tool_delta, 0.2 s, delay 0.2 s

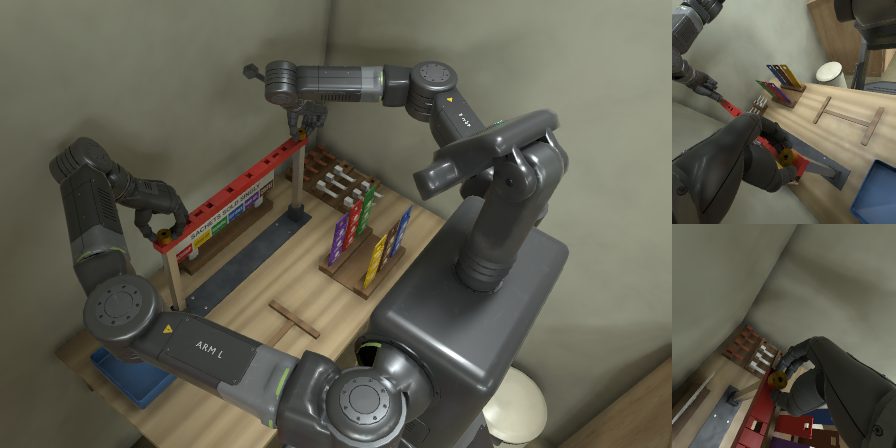R 9 813 1013, 1 100 -1, 58 0 82, 22, tips 15 27 124, 24 66 126, 6 62 125, -10 43 56, -22 42 51. L -244 812 664, 0 100 -1, -91 -1 -42, 23, tips 14 -26 124, 24 -64 125, 7 -65 126, -10 -43 56, -22 -42 51. Base. Camera 1127, 8 74 66, 99 -11 0

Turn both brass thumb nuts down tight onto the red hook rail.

R499500499499501411507t500497500i500502500m500504500r499500500l501500500 L503501499500500410507t500503499i500496500m500495499r500500500l500500500 B500500500
